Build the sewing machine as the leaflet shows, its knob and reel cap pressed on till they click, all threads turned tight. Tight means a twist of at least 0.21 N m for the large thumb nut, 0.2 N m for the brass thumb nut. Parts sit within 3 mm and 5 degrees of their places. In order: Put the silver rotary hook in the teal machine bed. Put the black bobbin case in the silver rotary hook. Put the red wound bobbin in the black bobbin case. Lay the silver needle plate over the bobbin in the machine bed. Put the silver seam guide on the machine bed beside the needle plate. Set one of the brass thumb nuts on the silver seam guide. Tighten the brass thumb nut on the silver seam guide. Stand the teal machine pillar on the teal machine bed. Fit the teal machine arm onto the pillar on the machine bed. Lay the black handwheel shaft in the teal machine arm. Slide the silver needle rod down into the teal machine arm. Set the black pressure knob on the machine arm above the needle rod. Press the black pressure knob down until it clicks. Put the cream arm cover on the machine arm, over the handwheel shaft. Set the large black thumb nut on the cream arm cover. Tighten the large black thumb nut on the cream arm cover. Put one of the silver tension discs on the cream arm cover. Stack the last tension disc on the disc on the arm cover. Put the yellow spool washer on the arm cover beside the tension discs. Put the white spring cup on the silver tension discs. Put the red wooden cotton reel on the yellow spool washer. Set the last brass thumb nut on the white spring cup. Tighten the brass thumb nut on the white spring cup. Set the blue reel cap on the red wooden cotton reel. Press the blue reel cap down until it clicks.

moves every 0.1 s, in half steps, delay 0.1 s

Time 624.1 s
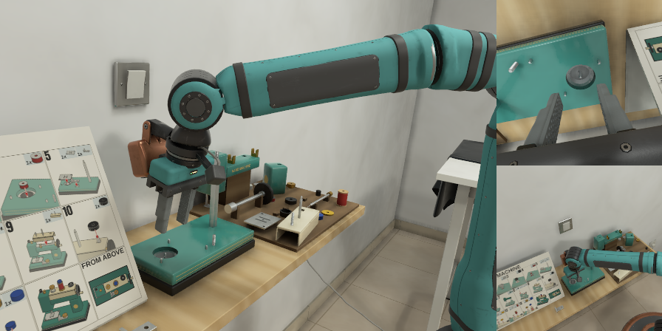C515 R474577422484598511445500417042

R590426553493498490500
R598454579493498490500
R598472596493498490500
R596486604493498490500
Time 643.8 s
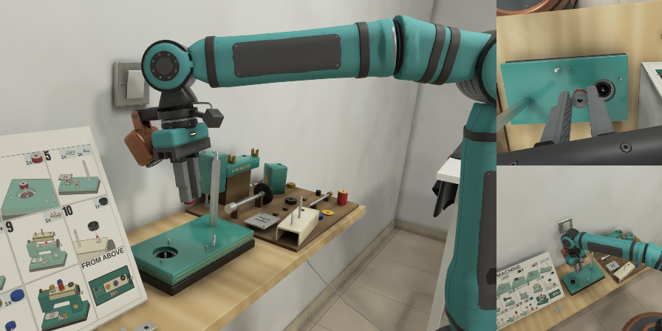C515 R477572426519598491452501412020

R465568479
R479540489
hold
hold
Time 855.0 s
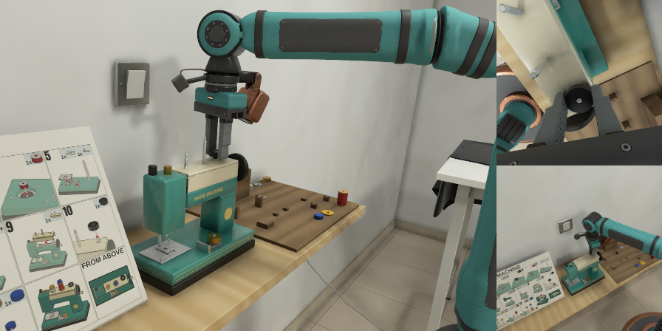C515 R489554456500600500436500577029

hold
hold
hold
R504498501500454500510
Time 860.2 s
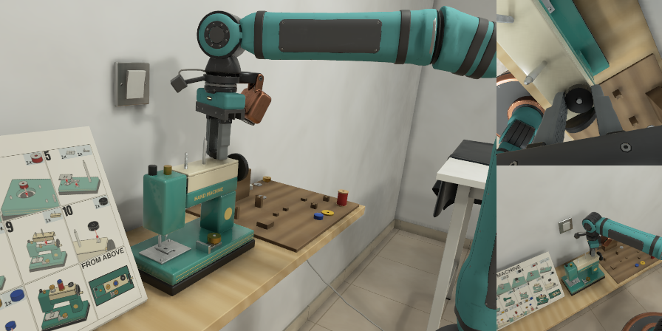C515 R489555456500600500441500581030

R504498501500412500506
R504498501500376500500
R503498500500364500500
R502498499500362500500
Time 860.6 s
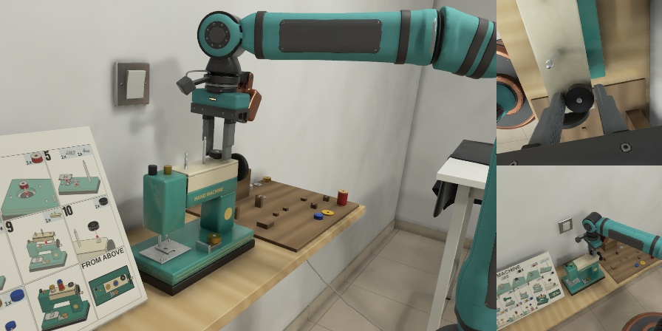C515 R489555456500600500407500536036

R502498499500360500500
R502496500500360500500
R502496500500360502500
R502496500500360502500
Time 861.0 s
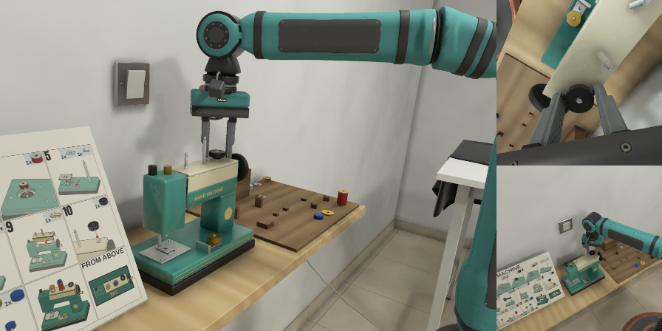C515 R489555456500600500405500468036

R503498499499360502500
R503498500500360500500
R503498500500360500500
R503498501500360500500
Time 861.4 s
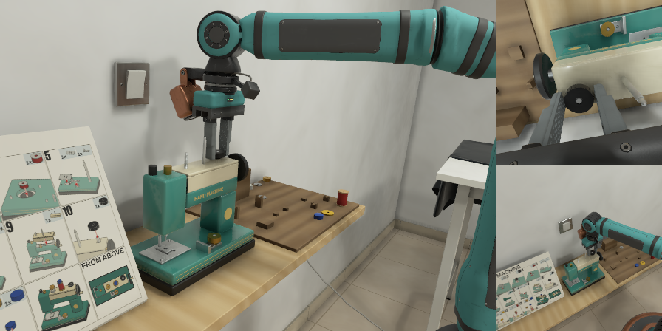C515 R489555456500600500456500410036

R503498501500360500500
R502498500500360500500
R502498500500360500500
R502498500500360502500
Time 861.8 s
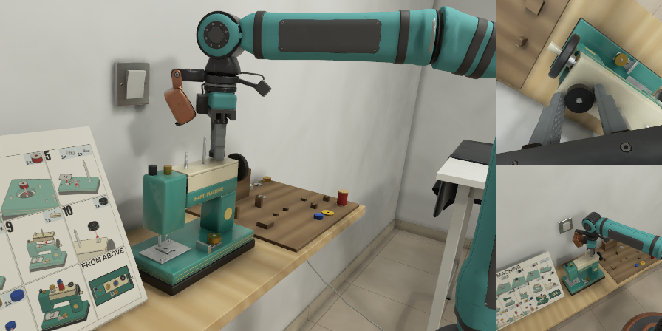C515 R489555456500600500533500405036

R504498502499366502500
R504496501500402500500
R503496500500452500487
R502496499499524498500
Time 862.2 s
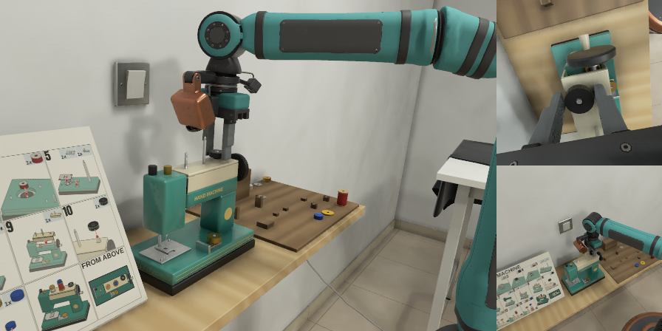C515 R489555456500600500586501449031

R502498499500582500500
R502498499500620500500
R502498499500634500500
R503498500500640500490
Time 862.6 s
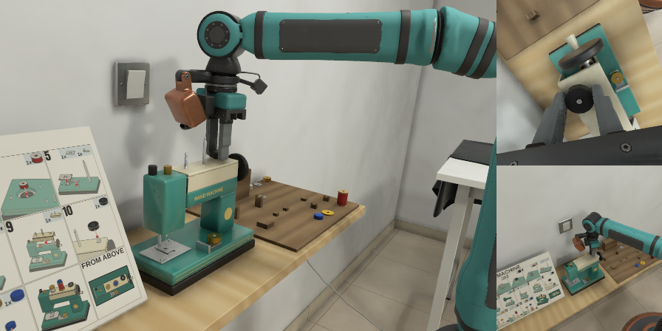C515 R489555456500600500548500412031

R503498499500640500500
R502498501500640500500
R502498500500640500500
R502498500500640500500
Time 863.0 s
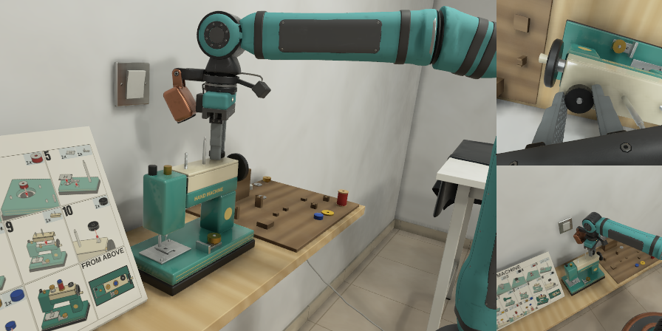C515 R489555456500600500481500402031

R502498499500640500500
R503498501500640500500
R501498502500640500500
R502498501500640500500
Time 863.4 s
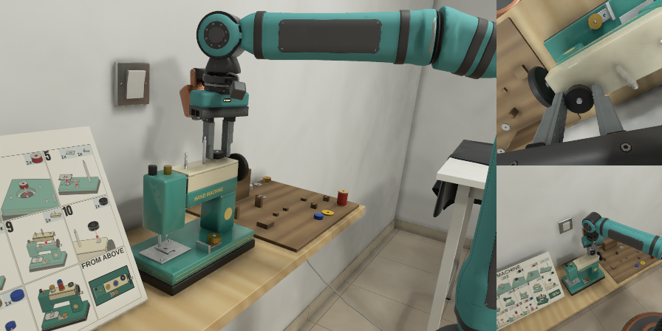C515 R489555456500600500417500445031

R502498501500642500500
R502498501500642500500
R502498502500640500500
R502498502500640500500
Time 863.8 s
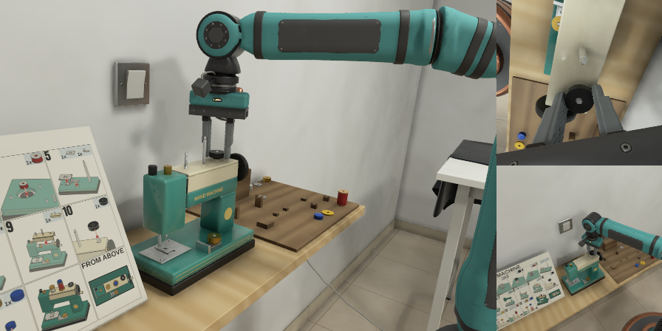C515 R489555456500600500402500521031

R503498501500632500500
R503498501500596500500
R504498502500554500500
hold
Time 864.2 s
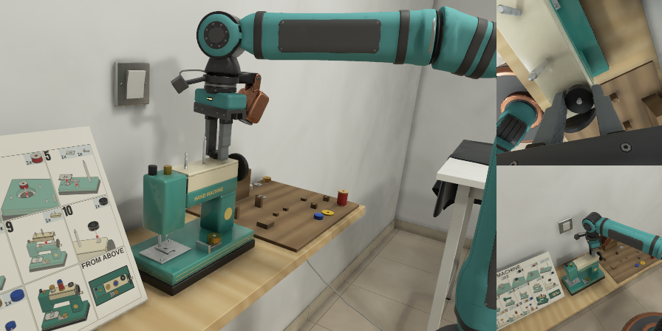C515 R489555456500600500438500579031

hold
hold
hold
R504498501500456500510
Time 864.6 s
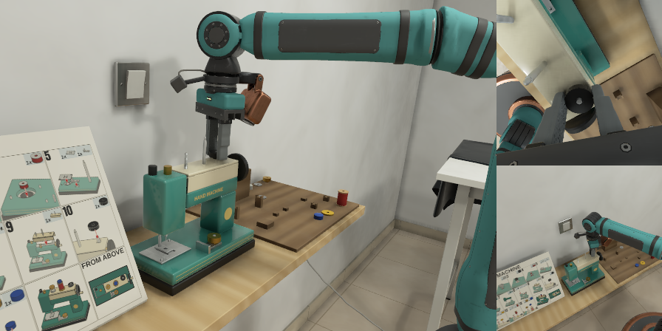C515 R489555456500600500441500581031

R504498501502410501505
R504498501502376501500
R503498500500362500500
R502498499500360500500
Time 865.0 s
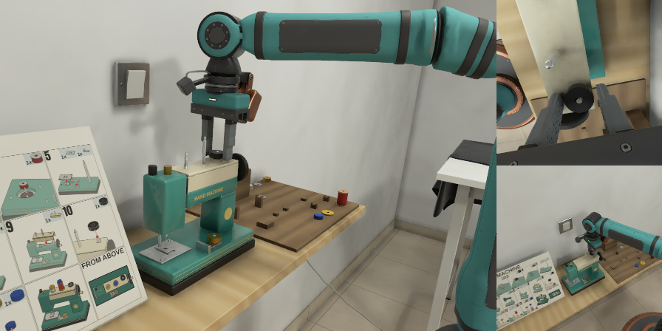C515 R489555456500600500411500545041

R502498499500358500500
R502496500500358502500
R502496500500360502500
R502498500500360502500
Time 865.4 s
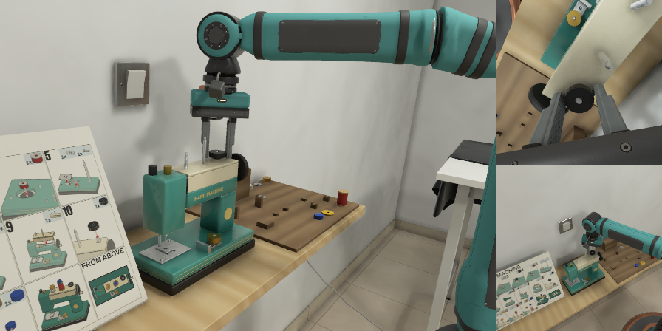C515 R489555456500600500406500467036

R503498499500360500500
R503498500500358500500
R503498500500358500500
R503498501500358500500
